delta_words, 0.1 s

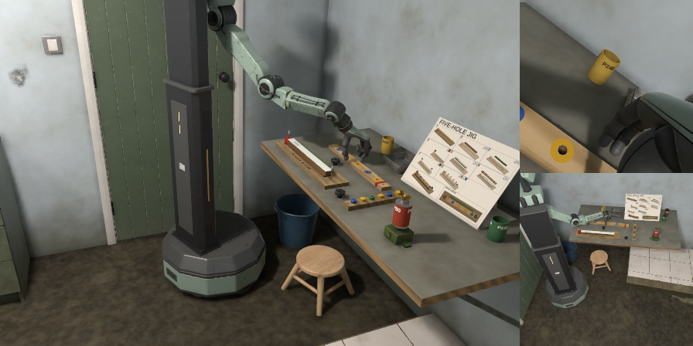R 443 810 1891, 2 100 2, 95 -2 32, 57, tips 20 18 148, 31 94 150, 9 94 150, -13 49 80. Base. Camera 854, 1 43 90, 100 -2 0

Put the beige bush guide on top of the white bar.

R down 15 tipaway 0 open 1t500500500i500499500m500500499r500500500 B500500500
